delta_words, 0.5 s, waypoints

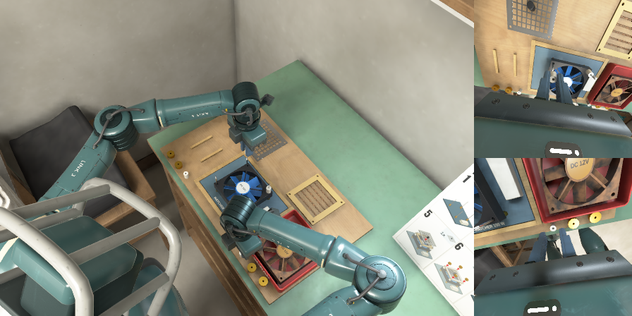R -18 983 359, 0 100 0, 56 0 -83, 26. L 1 909 612, 0 100 0, 57 0 -82, 13. Base. Camera 1854, -2 84 54, 100 3 0

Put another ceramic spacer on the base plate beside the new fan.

R right 0 L left 1 down 16 near 1 tipaway 0 close 13 B500500500
